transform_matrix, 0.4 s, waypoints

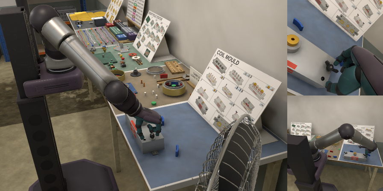R 325 -498 81, 0 0 -100, 100 0 0, 27, tips 15 18 124, 15 77 125, 6 43 74, -10 40 66, -22 39 59. Base. Camera 46 -1335 706, 26 85 -46, 95 -32 -4
matrix: 0.003 1.000 0.002 0.325 1.000 -0.003 -0.001 -0.498 -0.001 0.002 -1.000 0.081; gripper: 0.027; thumb: 0.015 0.018 0.124; index: 0.015 0.077 0.125; middle: 0.006 0.043 0.074; ring: -0.010 0.040 0.066; little: -0.022 0.039 0.059
base: 0.000 0.000 0.000

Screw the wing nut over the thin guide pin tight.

matrix: 0.003 1.000 -0.001 0.295 1.000 -0.003 0.000 -0.501 0.000 -0.001 -1.000 0.081; little: -0.021 0.039 0.059
